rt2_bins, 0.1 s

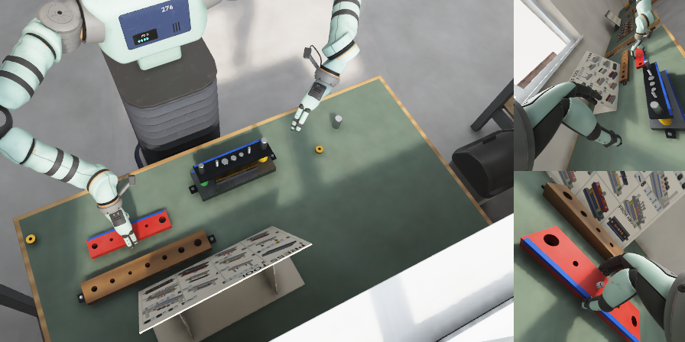R 480 -286 13, 0 0 -100, 100 -3 0, 49, tips 13 8 105, 20 70 105, 5 70 105. L 470 250 264, 4 -17 -99, -59 79 -16, 69, tips 13 2 105, 20 -80 105, 5 -81 105. Base. Camera 976 -177 1229, -39 23 -89, 44 90 4

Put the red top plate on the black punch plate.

0 128 128 132 128 128 128 147 128 128 128 128 128 128 128 128 128 128 128 128 128 128 128 36 128 128 128 128 128 128 128 128 128 128 128 128
